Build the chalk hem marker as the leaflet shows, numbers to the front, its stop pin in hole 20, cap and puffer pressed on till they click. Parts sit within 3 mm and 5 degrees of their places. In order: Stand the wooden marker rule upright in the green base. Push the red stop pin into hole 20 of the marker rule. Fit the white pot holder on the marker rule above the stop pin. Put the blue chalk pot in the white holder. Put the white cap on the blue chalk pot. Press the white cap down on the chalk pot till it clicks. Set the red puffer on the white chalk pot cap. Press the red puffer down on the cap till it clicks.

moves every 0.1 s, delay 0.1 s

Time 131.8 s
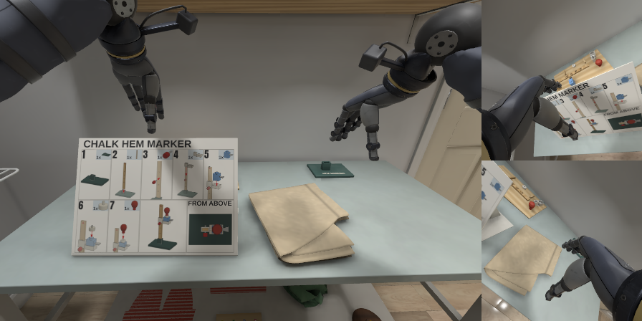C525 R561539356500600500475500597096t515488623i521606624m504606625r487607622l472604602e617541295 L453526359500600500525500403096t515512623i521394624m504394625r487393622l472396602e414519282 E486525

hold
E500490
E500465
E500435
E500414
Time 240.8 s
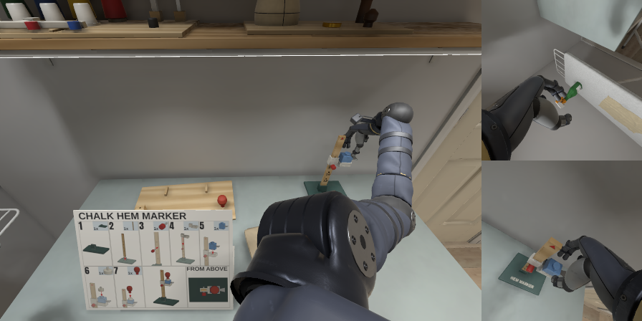C539 R604615411495600499498501600044t515517624i524576626m506577625r490540566l478539560e582595319 L356581269416537461522457412038t515480625i524427625m506427625r490460566l478461559e391572193 E437539

hold
hold
hold
hold
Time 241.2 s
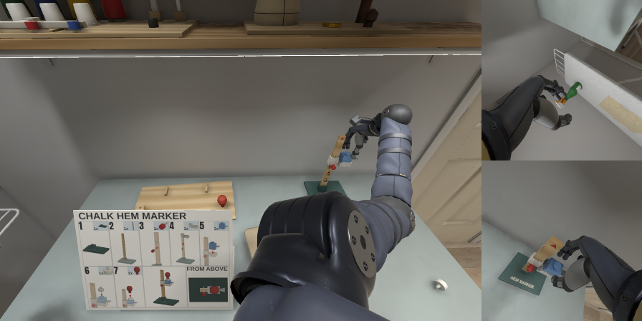C539 R604616411495600499498501600044t515517624i524576626m506577625r490540566l478539560e582596319 L356581269416537461522457412038t515480625i524427625m506427625r490460566l478461559e391572193 E437539

hold
hold
hold
Rt500508500i500491500m500491500
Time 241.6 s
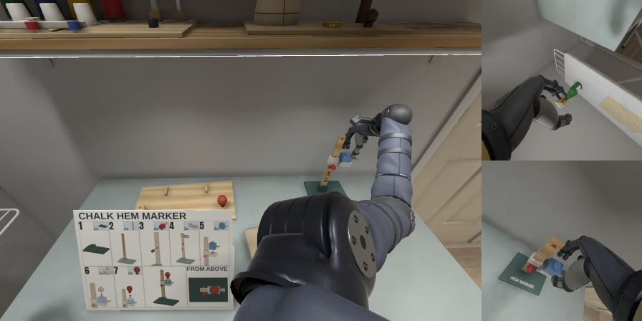C539 R604616411495600499498501600044t515517624i524576626m506577625r490540566l478539560e582596319 L356581269416537461522457412038t515480625i524427625m506427625r490460566l478461559e391572193 E437539

Rt500512500i500487500m500488500
Rt500512500i500487500m500488500
Rt500505500i500493500m500494500
Rt500503500m500496500
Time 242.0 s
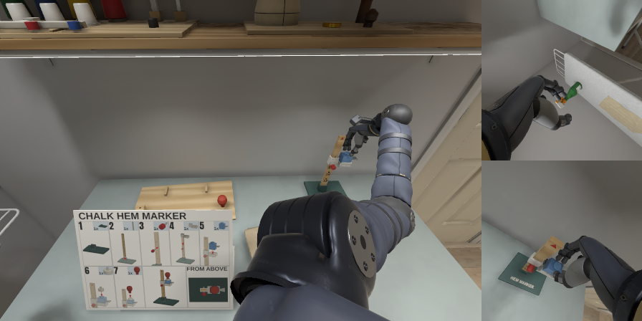C539 R604616411495600499498501600020t515529624i524563626m506564626r490540566l478539560e582596319 L356581269416537461522457412038t515480625i524427625m506427625r490460566l478461559e391572193 E437539

Ri499498499m500498499
Rt501511497i499494498m500494498r500500498l501500499
Rt500502499i500499499m500498499r500500501l501500500
R500499500t501509497i500496499m500495498r500500499l500500499
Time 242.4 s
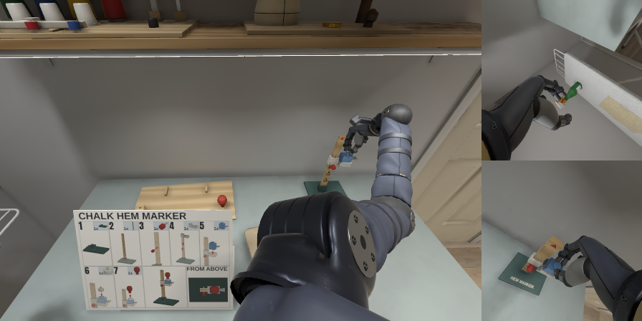C539 R604616411495600499498501600009t515535623i523559624m506560624r490540565l479539559e582596319 L356581269416537461522457412038t515480625i524427625m506427625r490460566l478461559e391572193 E437539

R500496500t500496502i500504501m500503501r500500501l500500501
R501495501i500503501
R501497503
R500499503
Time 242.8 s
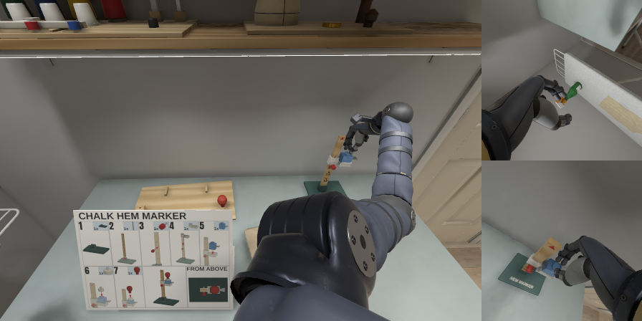C539 R604615411495600499498501600013t515533624i523561625m506561625r490540566l479539560e582595320 L356581269416537461522457412038t515480625i524427625m506427625r490460566l478461559e391572193 E437539

hold
hold
hold
hold
R501497496t500492500i500508500m500508500
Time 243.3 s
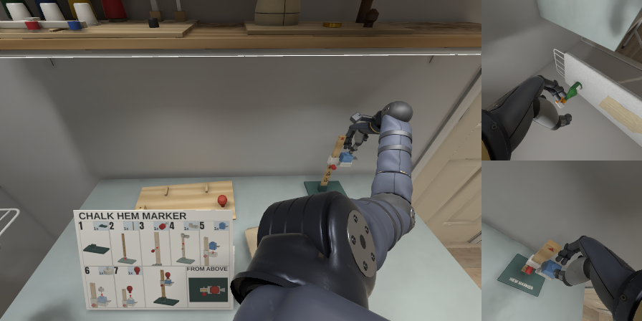C539 R604614412495600499498501600015t515532625i523561625m506562625r490540566l479539560e582595320 L356581269416537461522457412038t515480625i524427625m506427625r490460566l478461559e391572193 E437539

R502493490500499499500t500485500i500515500m500515500
R503490478499498499500m500513500
R503490466497496498500
R501491454495492496500
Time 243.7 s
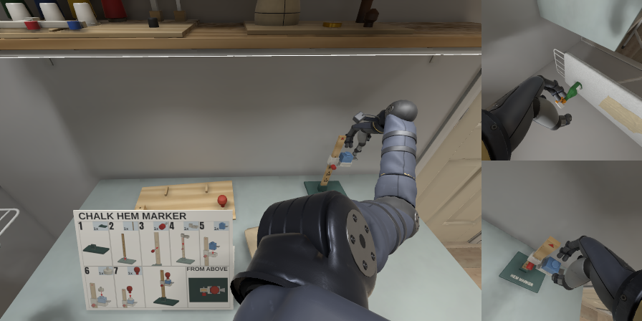C539 R605612407496600499496501600040t515520625i523574625m507574625r490540566l479539560e584595317 L356581269416537461522457413038t515480625i524427625m506427625r490460566l478461559e391572192 E437539

R499493445493489494500
R498496440492488493500e508509464
R497497439492487493500
R497498441492487494500
